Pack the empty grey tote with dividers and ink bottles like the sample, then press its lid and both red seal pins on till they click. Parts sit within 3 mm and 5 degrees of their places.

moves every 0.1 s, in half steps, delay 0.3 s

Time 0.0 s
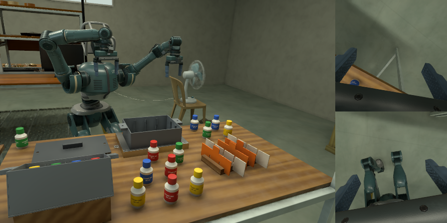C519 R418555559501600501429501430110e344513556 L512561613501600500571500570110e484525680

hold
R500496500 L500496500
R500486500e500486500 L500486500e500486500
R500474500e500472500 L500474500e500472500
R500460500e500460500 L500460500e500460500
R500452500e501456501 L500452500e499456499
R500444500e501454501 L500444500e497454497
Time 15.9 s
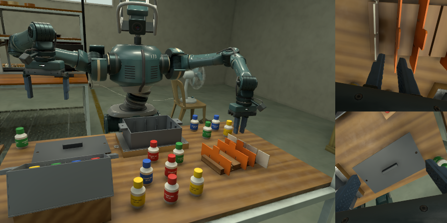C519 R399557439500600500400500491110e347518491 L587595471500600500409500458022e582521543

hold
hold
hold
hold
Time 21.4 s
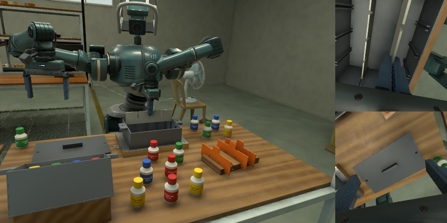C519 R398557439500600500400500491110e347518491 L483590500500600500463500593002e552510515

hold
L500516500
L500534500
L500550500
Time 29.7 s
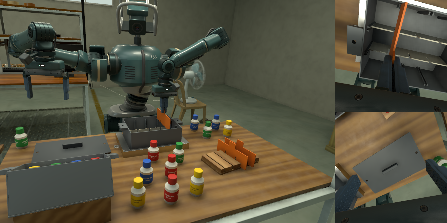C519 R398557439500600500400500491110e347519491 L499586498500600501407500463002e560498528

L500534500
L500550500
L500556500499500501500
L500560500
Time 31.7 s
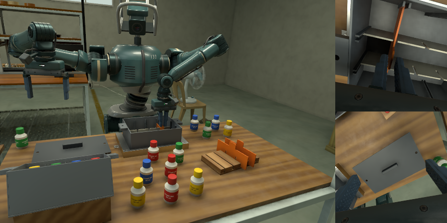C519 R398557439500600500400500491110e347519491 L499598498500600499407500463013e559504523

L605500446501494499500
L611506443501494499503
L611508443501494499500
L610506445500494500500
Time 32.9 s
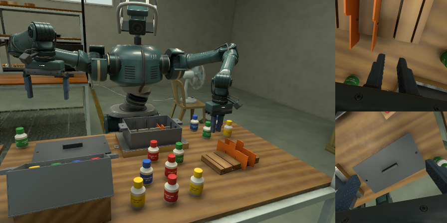C519 R399557439500600500400500491110e347518491 L561593465499600500412500452022e576516535

L526502484
L507500493
hold
L500500500
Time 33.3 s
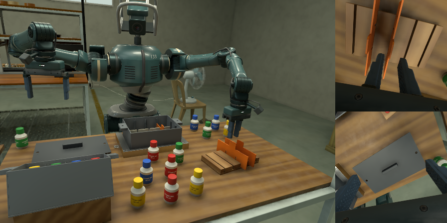C519 R399557439500600500400500491110e347518491 L573594459500600500413500451025e575520531

hold
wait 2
L499520499500498500497
L499540499500498500490
L499552499
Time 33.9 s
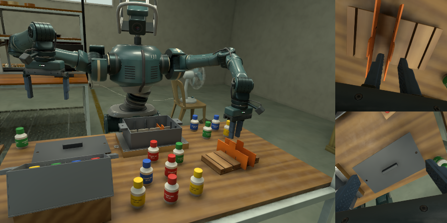C519 R398557439500600500400500491110e347518491 L573594458500600500413500451025e575520531

L499548499
L500534500
L500516500500500500485
L500504500
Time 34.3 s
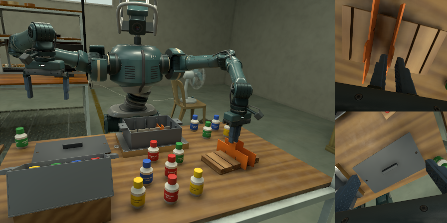C519 R399557439500600500400500491110e347518491 L573602458500600500413500450015e574525530

hold
hold
hold
hold
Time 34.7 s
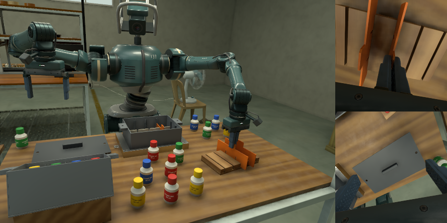C519 R398557439500600500400500491110e347518491 L573605458500600500413500450002e574526529

L500478500
L500454500
L500424500
L499408501
L493396501
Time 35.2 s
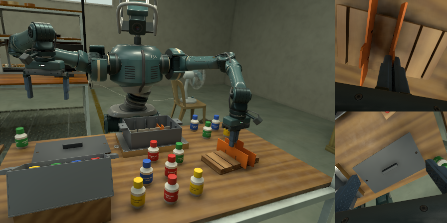C519 R399557439500600500400500491110e347518491 L573601458500600500413500450002e575524530

L480402505501502501500e491448514
L450426519501504499500
L415456532501504499500
L395484540500504500500
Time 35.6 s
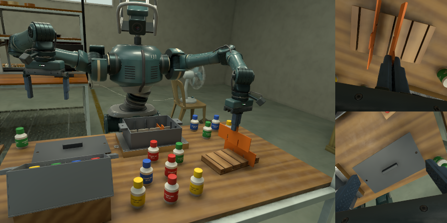C519 R399557439500600500400500491110e347518491 L571581459500600500413500450002e574514533

L389498543501504501500
L388506544501506501500
L385508541500506500500
L387508542500506500500
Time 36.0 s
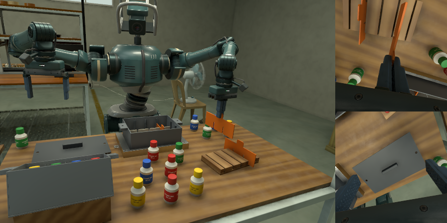C519 R398557439500600500400500491110e347518491 L554575466501600500412500453002e574508537

L387506542e472474482
L387506542500504503500e465474477
L385506544500506503500
L385508544500506500500
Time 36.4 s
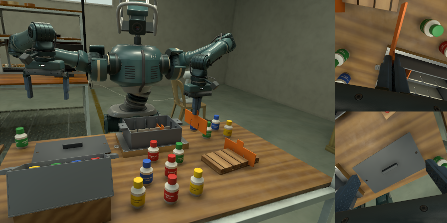C519 R399557439500600500400500491110e347518491 L528577476501600500410501456002e569502535

L387506542500506500500
L391506541
L399506539501504501500
L420504531
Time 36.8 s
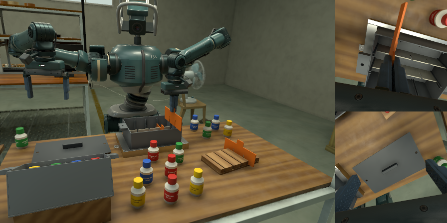C519 R398557439500600500400500491110e347518491 L503579486501600500408501460002e559497528

L445502521500504500500
L473502509499502501500
L491500503
L500500500
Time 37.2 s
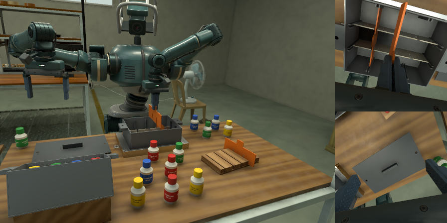C519 R398557439500600500400500491110e347518491 L488580492500600501408501462002e550495523

hold
hold
L500506500
L501512501
L501518501
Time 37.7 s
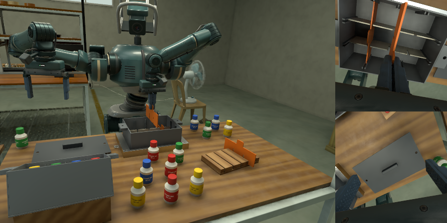C519 R398557439500600500400500491110e347518491 L485580493500600500407500463002e548494522

L500520500
L500520500
L500518500
L500510500
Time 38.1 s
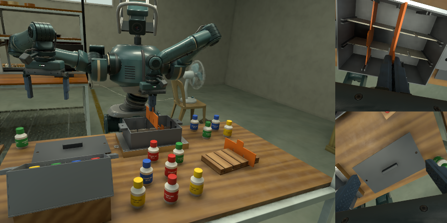C519 R398557439500600500400500491110e347518491 L485582493500600500407500463002e548495521

hold
hold
L500516500
L501536499
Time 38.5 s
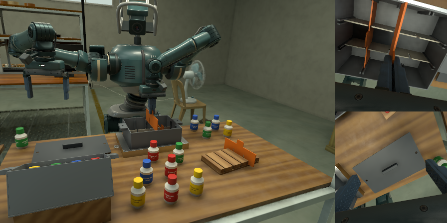C519 R398557439500600500400500491110e347518491 L485585493500600500407500463002e547497520

L500552500e488516481
L500556500e485518481
L500558500
L501558499
